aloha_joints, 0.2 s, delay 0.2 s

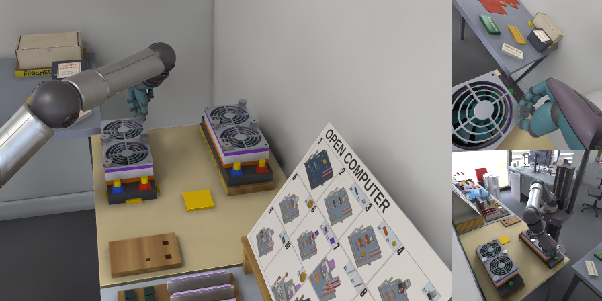R joints -5 53 40 48 3 74 -73, 596 324 98, 0 -1 -100, -19 98 -1, 17, tips 15 29 124, 24 60 126, 7 62 125, -10 40 64, -21 39 57. Torso joints 501. Base. Camera 245 -1001 848, 36 76 -54, 91 -41 2
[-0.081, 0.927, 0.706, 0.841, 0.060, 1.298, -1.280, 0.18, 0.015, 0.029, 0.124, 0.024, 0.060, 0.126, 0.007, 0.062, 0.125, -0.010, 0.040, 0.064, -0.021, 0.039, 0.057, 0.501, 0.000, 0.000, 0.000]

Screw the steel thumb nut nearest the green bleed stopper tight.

[-0.233, 0.585, 0.351, 1.314, 0.022, 0.660, -0.363, 0.02, 0.017, 0.042, 0.121, 0.023, 0.055, 0.123, 0.007, 0.056, 0.123, -0.010, 0.040, 0.060, -0.020, 0.040, 0.054, 0.501, 0.000, 0.000, 0.000]
